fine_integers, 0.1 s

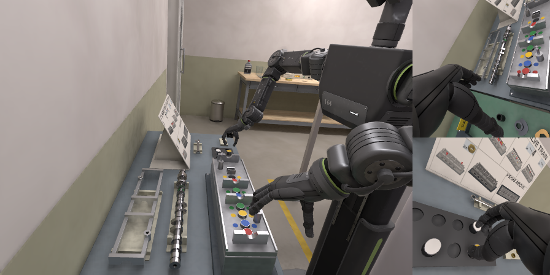R 316 -456 944, 0 1 -100, 83 -55 0, 33, tips 12 17 104, 20 62 105, 5 62 105, -8 34 56, -18 33 50. L 452 312 1152, 0 0 -100, -67 74 0, 81, tips 13 10 103, 18 -89 104, 3 -90 105, -11 -90 102, -24 -88 86. Base. Camera 679 625 1454, -19 -90 -40, -98 18 8
31647,-45594,94445,-27594,-14834,-103,3276,1229,1659,10432,2045,6188,10539,531,6204,10495,-825,3402,5564,-1807,3253,4990,45215,31249,115198,-11254,29298,16,8060,1265,1033,10331,1773,-8904,10425,333,-8953,10525,-1054,-9012,10210,-2366,-8787,8574,0,0,0

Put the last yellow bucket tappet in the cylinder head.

30315,-49319,92084,-28362,-13534,13,3291,1242,1617,10433,2039,6121,10532,532,6209,10492,-830,3428,5542,-1785,3255,4994,45239,31240,115185,-11255,29301,23,8060,1263,1033,10331,1775,-8904,10425,331,-8953,10525,-1056,-9012,10210,-2368,-8787,8575,-8,10,3
